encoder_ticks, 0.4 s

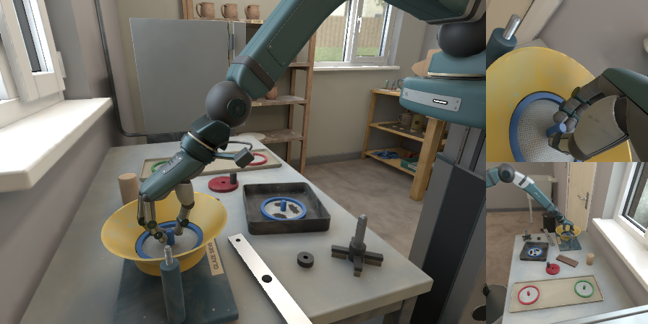R joints -25 65 72 4 -1, 700 311 924, 3 0 -100, 90 44 3, 11, tips 15 33 124, 24 59 125, 7 58 125. Torso joints 774. Camera 564 688 1198, 2 -93 -36, -100 -2 -1
1766,2791,2867,2093,2031,11,15,33,124,24,59,125,7,58,125,774

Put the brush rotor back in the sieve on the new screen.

1764,2735,2912,2104,2033,29,15,25,124,24,69,126,7,70,126,774
